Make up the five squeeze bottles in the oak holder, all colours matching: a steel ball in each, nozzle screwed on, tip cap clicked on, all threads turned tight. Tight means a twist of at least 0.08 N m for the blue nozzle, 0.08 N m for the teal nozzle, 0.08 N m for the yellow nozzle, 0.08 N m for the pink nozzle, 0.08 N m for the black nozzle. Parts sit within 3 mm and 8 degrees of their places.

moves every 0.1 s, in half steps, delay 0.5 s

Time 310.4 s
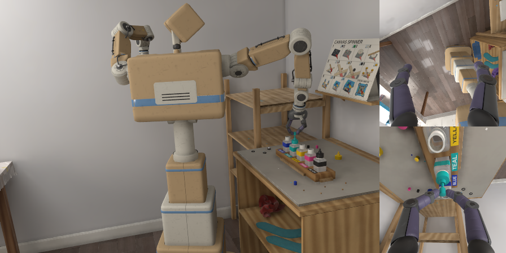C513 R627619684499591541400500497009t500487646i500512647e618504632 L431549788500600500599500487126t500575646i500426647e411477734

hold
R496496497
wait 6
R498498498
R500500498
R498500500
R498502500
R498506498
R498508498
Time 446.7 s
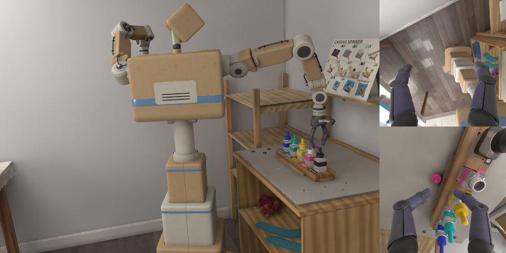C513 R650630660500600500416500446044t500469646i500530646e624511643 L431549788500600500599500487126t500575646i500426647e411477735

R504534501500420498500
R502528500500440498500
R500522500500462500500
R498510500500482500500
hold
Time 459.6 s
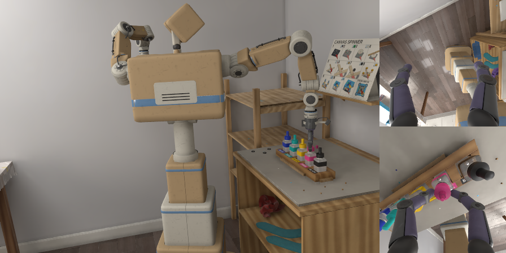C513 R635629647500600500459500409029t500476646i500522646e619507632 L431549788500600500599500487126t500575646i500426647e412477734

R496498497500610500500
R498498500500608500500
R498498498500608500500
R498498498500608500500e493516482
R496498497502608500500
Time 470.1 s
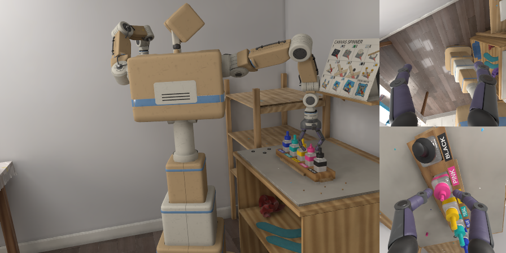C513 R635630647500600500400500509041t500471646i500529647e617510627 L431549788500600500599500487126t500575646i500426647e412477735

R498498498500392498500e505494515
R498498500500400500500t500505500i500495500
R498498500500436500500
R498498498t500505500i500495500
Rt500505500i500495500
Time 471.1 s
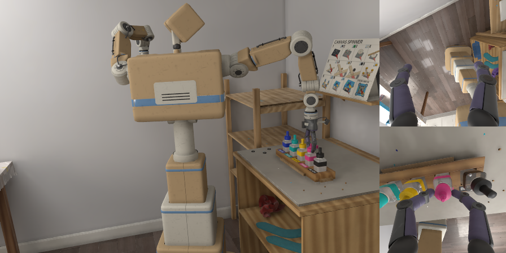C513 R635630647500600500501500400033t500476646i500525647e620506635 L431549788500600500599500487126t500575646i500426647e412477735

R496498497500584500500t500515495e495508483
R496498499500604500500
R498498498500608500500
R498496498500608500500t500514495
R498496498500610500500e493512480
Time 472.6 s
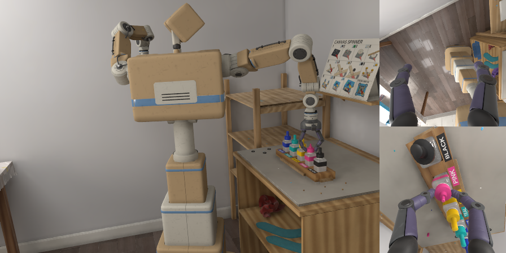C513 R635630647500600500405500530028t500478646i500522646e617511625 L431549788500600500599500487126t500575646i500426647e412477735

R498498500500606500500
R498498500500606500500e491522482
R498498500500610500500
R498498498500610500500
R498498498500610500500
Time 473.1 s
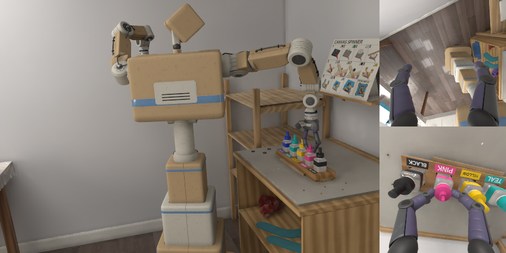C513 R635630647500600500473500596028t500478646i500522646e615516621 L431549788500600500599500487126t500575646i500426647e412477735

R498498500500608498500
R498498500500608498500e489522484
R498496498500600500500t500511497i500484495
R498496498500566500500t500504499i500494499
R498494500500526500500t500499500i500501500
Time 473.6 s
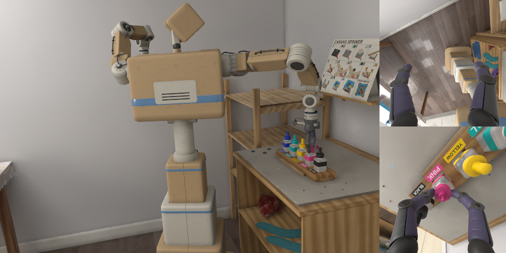C513 R635630647500600500566500575028t500478646i500522646e612520617 L431549788500600500599500487126t500575646i500426647e411477735

Rt500497500i500503500
Rt500495500i500505500
Rt500494500i500505500
Rt500496500i500503500
hold
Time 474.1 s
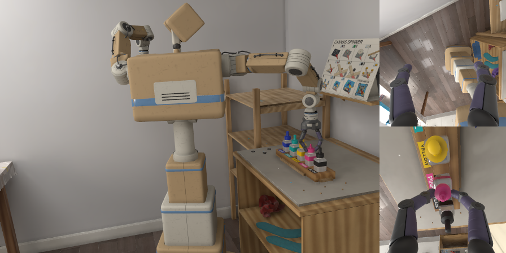C513 R635630647500600500600500500028t500478646i500523646e610525614 L431549788500600500599500487126t500575646i500426647e411477735

hold
R498498498500456500500
R496498497500410500500
R496498497500392500500e508484512
R496496497502396500500t500505500i500495500
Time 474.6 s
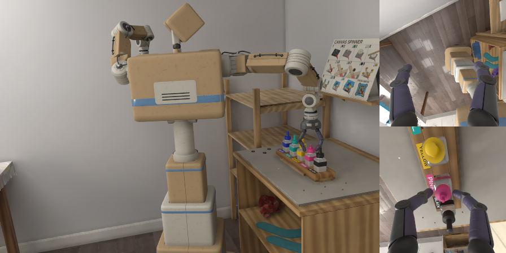C513 R635630647500600500600500498041t500471646i500528647e610525614 L431549788500600500599500487126t500575646i500426647e411477735

R496498497502434500500
Rt500505500i500495500
Rt500505500i500495500
Rt500505500i500499500
Rt500502499i500496499
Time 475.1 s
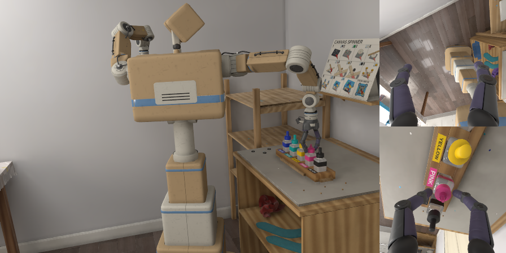C513 R635630647500600500583500555041t500471646i500528647e611522616 L431550788500600500599500487126t500575646i500426647e412477735

Rt500507497i500488496
R498498500500504500500t500511495i500479492
R498498500500522500500t500514495i500478492
R498498498500538500500
R498496498500530498500
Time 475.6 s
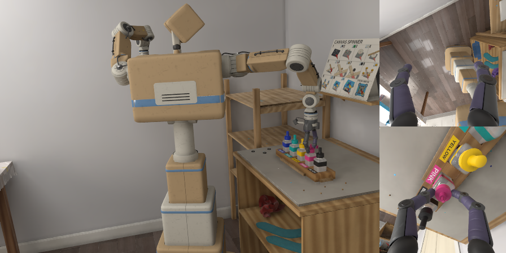C513 R635630647500600500571500570031t500477647i500525647e612521616 L431549788500600500599500487126t500575646i500426647e412478734

hold
R498496498500504500500
hold
hold
R499498496500524500500
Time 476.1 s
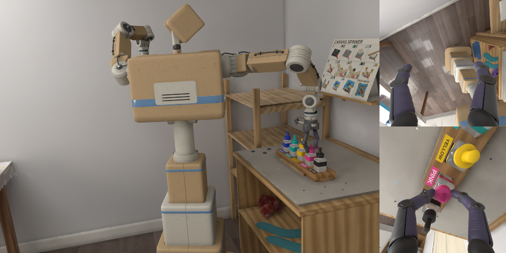C513 R635631647500600500582500557028t500478645i500522646e612521616 L431549788500600500599500487126t500575646i500426647e412478734

R499498496500544500500
R499496496500536500500
hold
hold
hold
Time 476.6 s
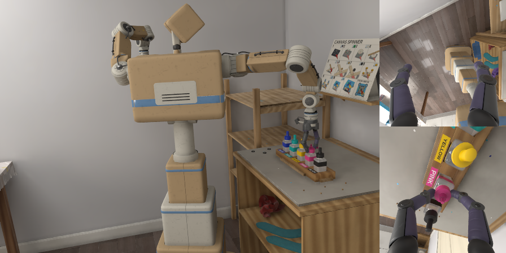C513 R635631647500600500584500554028t500478645i500522646e611522616 L431549788500600500599500487126t500575646i500426647e412478734

hold
hold
hold
hold
hold
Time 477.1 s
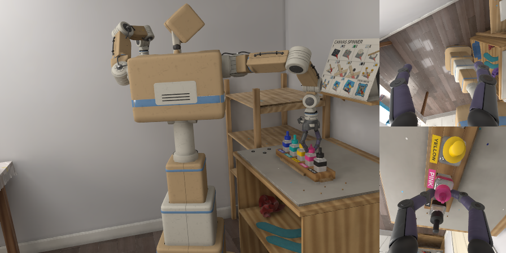C513 R635631647500600501593500536028t500478645i500522646e611523615 L431549788500600500599500487126t500575646i500426647e412478734

hold
Rt500510497i500485496
R496494497t500503499i500496499
Rt500499500i500501500
R498492500t500496500i500503500
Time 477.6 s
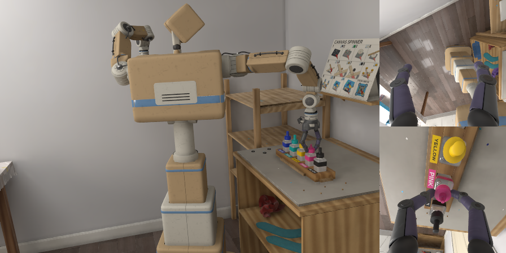C513 R635630647500600500593500537028t500478645i500522646e611523615 L431549788500600500599500487126t500575646i500426647e412478734

R500476500t500495500i500504500
R499458504500500498500e493488495
R505446519500492498500
R513446539503480496500t500499500
R527466564503464492500t500499500i500501500
R544486583504450489500t500504500i500495500
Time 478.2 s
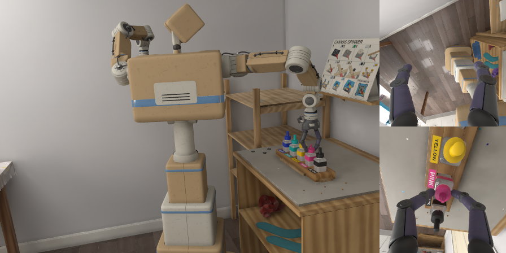C513 R635629647500600500593500536033t500475646i500525647e611522615 L431549788500600500599500487126t500575646i500426647e412478734

R553502597503436484500
R555512601504426480500i500495500
R554518603502420476500t500504500i500496500
R553522601500418476500i500495499
R551528601497416473500i500498500
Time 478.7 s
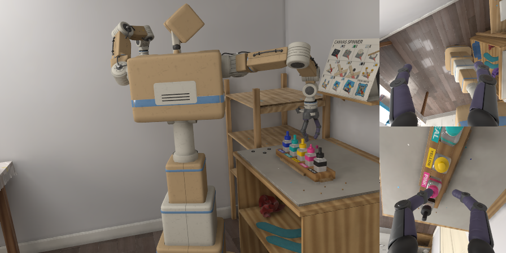C513 R640619657504600503584495553039t500472646i500528647e612518617 L431549788500600500599500487126t500575646i500426647e412478734

R547532600495418471500t500504499i500493498
R545538600493422470500t500499500i500500501
R541542601491426470500t500500501i500501500
R537548600489432470500t500499501i500503501
R531552597491442474500e501548604
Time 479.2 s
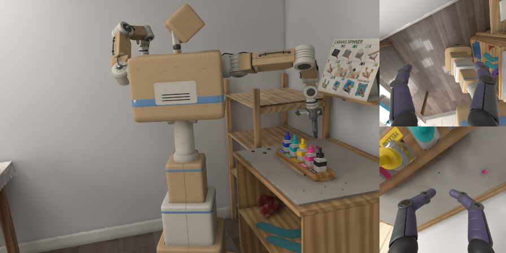C513 R655624685517598511529484595026t500478646i500520646e623522635 L431549788500600500599500487126t500575646i500426647e412478734

R526554590493460480500
R520546579496478487500
R509538550
R504526531501498496500
R502512513
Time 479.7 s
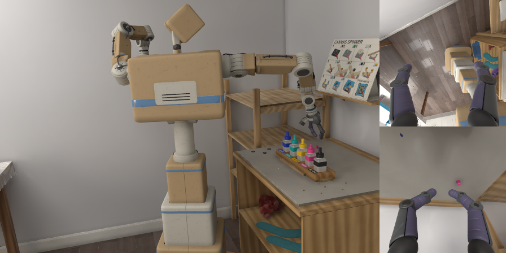C513 R667636712531593519460494591025t500479646i500520646e628531658 L431549788500600500599500487126t500575646i500426647e412478734

hold
hold
hold
hold
hold
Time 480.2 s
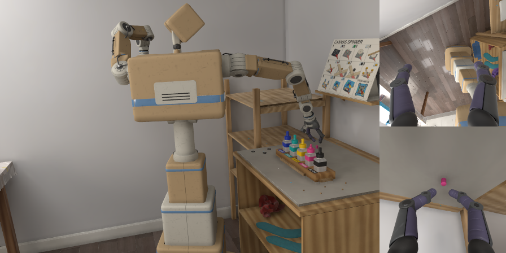C513 R671647728534591522446500584025t500479646i500520647e625543679 L431549788500600500599500487126t500575646i500426647e411477734

hold
hold
R496494497
hold
hold
R498496498
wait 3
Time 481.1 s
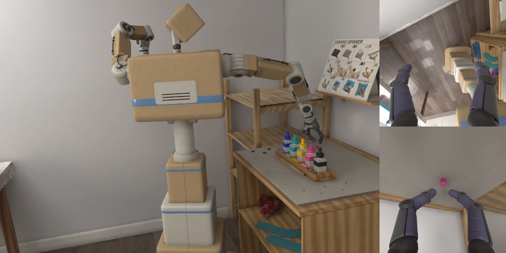C513 R671647728535591522447500585025t500479646i500520647e624543679 L431549788500600500599500487126t500575646i500426647e411477734

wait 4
R498512500
R498528500
R498530500
R496524499500500500500t500506500i500495500
R496514497
R496504497i500495500
Rt500506500i500495500
Rt500505500i500495500
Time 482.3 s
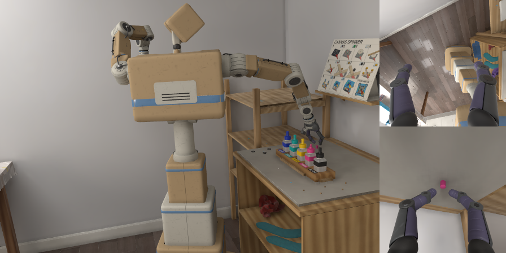C513 R671651728535591522447500585025t500479646i500520647e623546681 L431549788500600500599500487126t500575646i500426647e411477734

Rt500506500i500495500
R498494498t500502499i500496499
R497478495500496500500t500506497i500491496
R494456491500490500500t500508496i500486494
R486430477500476500500t500505497i500492496
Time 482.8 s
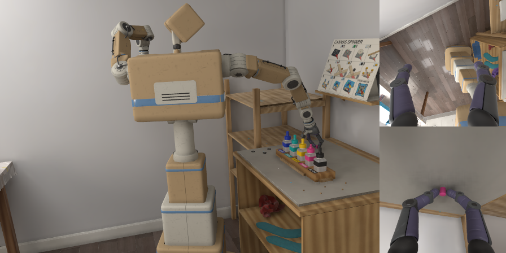C513 R671655728535591522447500585013t500485646i500515647e622549683 L431549788500600500599500487126t500575646i500426647e411477734

R478414463500460500500i500494497
R471406448500446502500t500505498i500492497
R465404437500438502500t500507497i500491496
R462416428502432502500i500489496
R463428422502430500500t500508497i500488495
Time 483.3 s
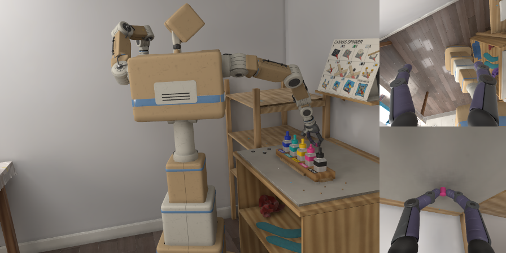C513 R671651728534591523444500583009t500488646i500513647e624545680 L431549788500600500599500487126t500575646i500426647e411477734

R463438414500426500500t500509496i500486494
R463452412500428502500
R464464410500428502500e481472450
R465472404500428502500e483474460
R467482402500430502500
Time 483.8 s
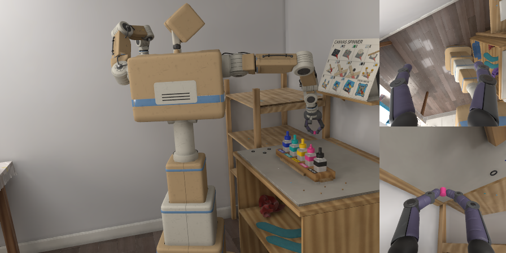C513 R663628715520591536412500548009t500488646i500513646e628529652 L431549788500600500599500487126t500575646i500426647e411477734

R465490400500428502500
R464496398500430500500
R461500393500430500500
R459504393500432500500
R458506395500438502500
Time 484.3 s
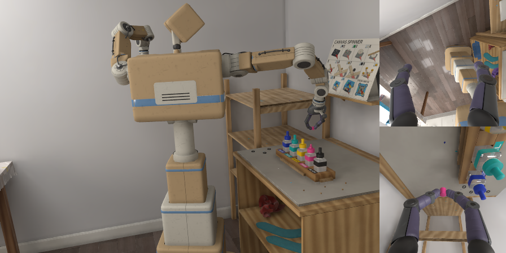C513 R653617692494591540401500484008t500488645i500512646e622519633 L431549788500600500599500487126t500575646i500426647e411477735

R462506408500450500500
R467506427500464500500
R475504447500478500500t500506498i500491497
R484502467500490500500t500503499i500495498
R491502484
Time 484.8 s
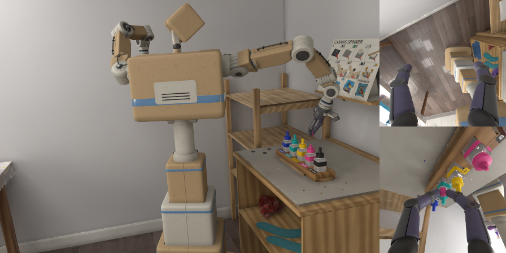C513 R643617665471591529430500429008t500488645i500512646e620512632 L431549788500600500599500487126t500575646i500426647e411477735

R495502493
hold
hold
hold
hold
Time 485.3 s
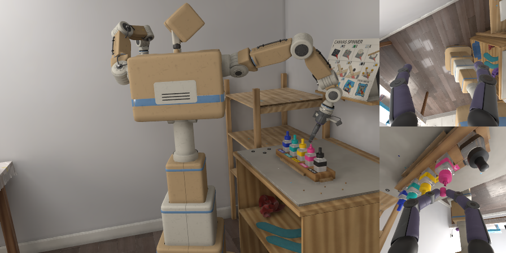C513 R636619647464591519453500412009t500487646i500513646e620509633 L431549788500600500599500487126t500575646i500426647e411477735

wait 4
R498498498
R500500498
R500500498
R498502498
R496506497
R496508497
R498508500
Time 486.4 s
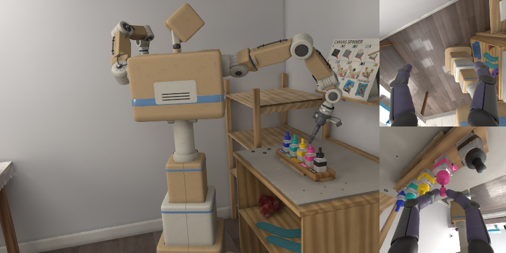C513 R636620647464591519453500412009t500487646i500513646e620510633 L431549788500600500599500487126t500575646i500426647e411477735

R498508500
R498504498
R498500498
hold
hold
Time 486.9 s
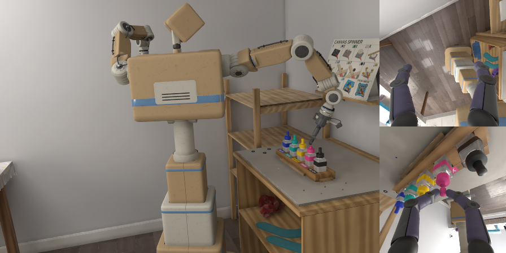C513 R636621646464591519453500412009t500487646i500513646e621511633 L431549788500600500599500487126t500575646i500426647e411477735

Rt500502499i500497499
R498494498t500501500i500499500
Rt500498500i500502500
R496494497498500498500t500496500i500504500
R494488499492500486500
R494478501487500473500t500505500i500496500e478458478
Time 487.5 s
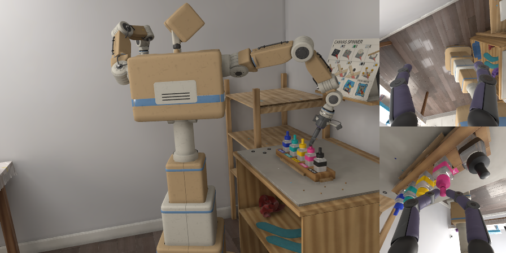C513 R636623647464591519453500412009t500487646i500513646e621512633 L431549788500600500599500487126t500575646i500426647e411477735

R491474502483500469500t500505500i500496500
R492478501482500466500
R494486501482500466500t500505500i500496500
R496494501483500469500i500496500
R496500499489500480500t500505500i500496500
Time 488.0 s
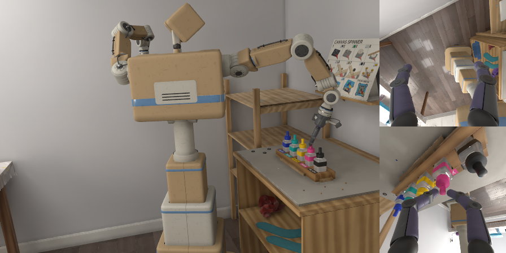C513 R636622646470594516453500412017t500483646i500517646e620510632 L431549788500600500599500487126t500575646i500426647e411477735

R498504500t500504500i500496500
R498508500i500496500
R498512498i500495500
R496512497t500506497i500491496
R496516497t500507497i500490495
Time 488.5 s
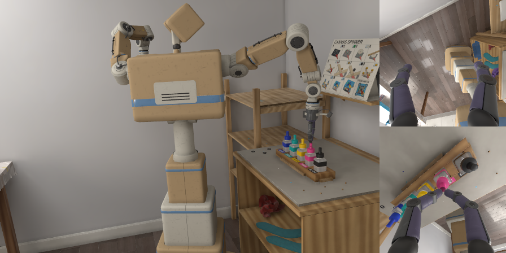C513 R635618647498600500453500412002t500492646i500510646e614500629 L431549788500600500599500487126t500575646i500426647e412477735

R498520498t500508497i500488495
R498522498t500505498i500491496
hold
R498518498
R498508498t500506498i500488496
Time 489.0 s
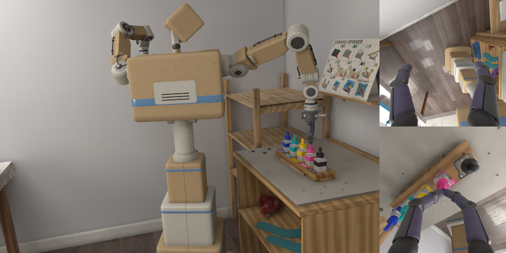C513 R635620647500600500453500412000t500495646i500509647e615501629 L430549788500600500599500487126t500575646i500426647e412477735

R498496498
R498492498t500502499i500493497
R498490498t500493500i500502499
R496488497t500487500i500508500
R496486497t500488501i500510501
Ri500508501
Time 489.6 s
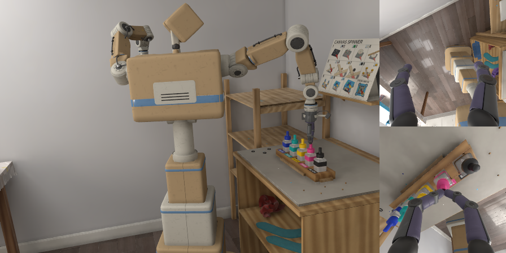C513 R635620647500600500453500412000t500495645i500510646e615501629 L430550788500600500599500487126t500575646i500426647e412477735

hold
hold
hold
hold
R496496499
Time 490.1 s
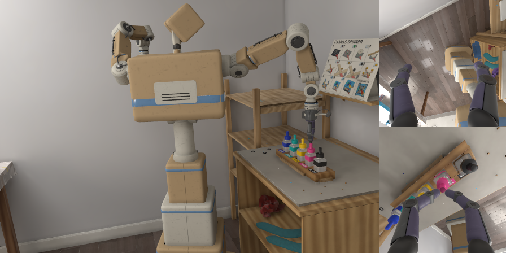C513 R636619647500600500453500412013t500484646i500514646e614499629 L431549788500600500599500487126t500575646i500426647e412477735

R496498499
R498506498
R498514498
R498518500
R498518498t500505500i500496500
R498512498
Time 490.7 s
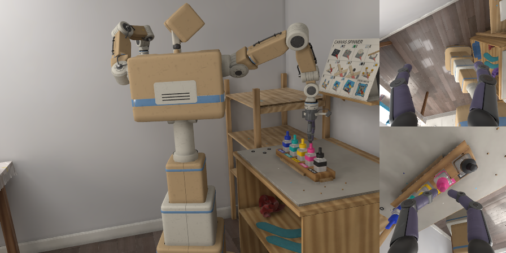C513 R636618647500600500453500412019t500482646i500518646e614499629 L431549788500600500599500487126t500575646i500426647e412477735

R498504498t500505500i500496500
Rt500505500i500496500
Rt500501500i500498500
Rt500504498i500495498
Rt500507496i500489495
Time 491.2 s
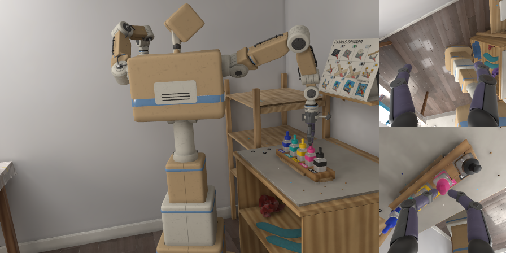C513 R636622647500600500453500412018t500483646i500518646e616502630 L431549788500600500599500487126t500575646i500426647e412477735

R496494497t500510495i500485493
R496490499t500509496i500486494
hold
hold
hold
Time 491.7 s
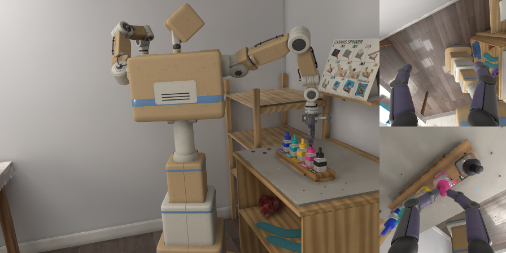C513 R636623647500600500453500412010t500488646i500514647e616503630 L431549788500600500599500487126t500575646i500426647e412477735

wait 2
R498500498t500504499i500493498
R498504498t500501500i500499500
Rt500498500i500502500
Rt500496500i500504500
Rt500496499i500504499
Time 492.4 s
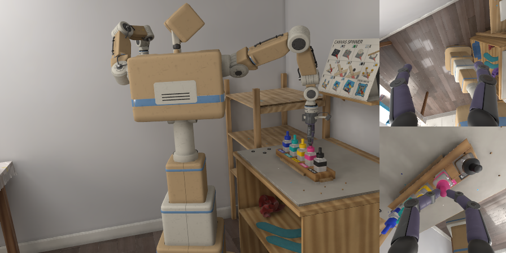C513 R636622647500600500453500412008t500489645i500513646e616502630 L431549788500600500599500487126t500575646i500426647e412477735

R498494498
R498476498t500496500i500502500e490492488
R496456499e481474484
R496440497i500501501
R496436497
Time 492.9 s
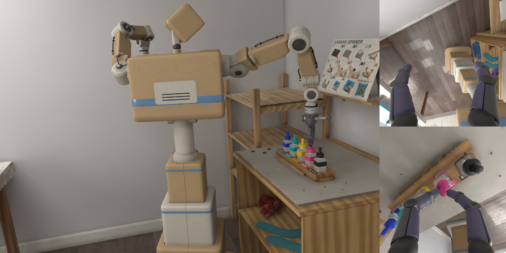C513 R636623647500600500453500412013t500486646i500515646e616503630 L431549788500600500599500487126t500575646i500426647e412477735

R498446500t500499500
R498462500
R498480498
R498492498
hold
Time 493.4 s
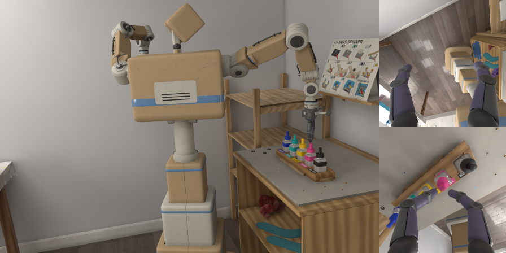C513 R636615647500600500453500412021t500481646i500519646e613497628 L431549788500600500599500487126t500575646i500426647e412477735

hold
hold
hold
hold
hold
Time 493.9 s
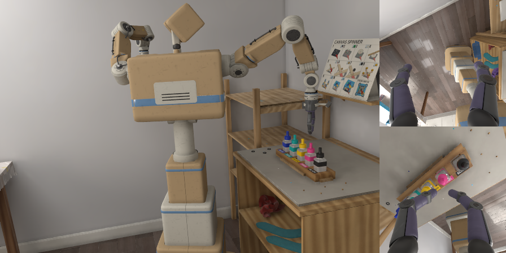C513 R636607647500600500453500412022t500480646i500519646e609492627 L431549788500600500599500487126t500575646i500426647e412477735

hold
hold
R496498497
hold
hold
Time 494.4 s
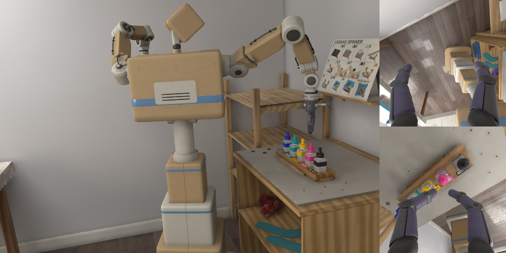C513 R636607647500600500453500412022t500480646i500519646e609492627 L431549788500600500599500487126t500575646i500426647e412477735

hold
hold
hold
hold
hold
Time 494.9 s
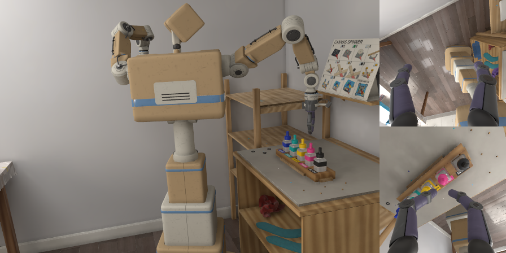C513 R636607647500600500453500412022t500480646i500519646e609492627 L431549788500600500599500487126t500575646i500426647e412477735

done
